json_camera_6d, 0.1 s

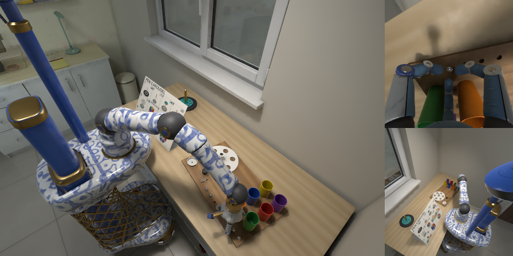R 157 407 871, 0 71 70, 25 -68 69, 26, tips 0 -21 132, 18 11 132, -18 10 133. Base. Camera 1675, 0 -71 -70
{"arm": {"position": [0.157, 0.407, 0.871], "rotation": [-0.969, -0.171, 0.177, 0.246, -0.681, 0.689], "gripper": 0.026, "thumb": [0.000, -0.021, 0.132], "index": [0.018, 0.011, 0.132], "middle": [-0.018, 0.010, 0.133]}, "base": [0.000, 0.000, 0.000]}

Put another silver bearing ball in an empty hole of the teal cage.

{"arm": {"position": [0.157, 0.420, 0.883], "rotation": [-0.969, -0.170, 0.178, 0.246, -0.681, 0.690], "gripper": 0.025, "thumb": [0.000, -0.019, 0.132], "index": [0.017, 0.010, 0.132], "middle": [-0.017, 0.010, 0.133]}, "base": [0.000, 0.000, 0.000]}
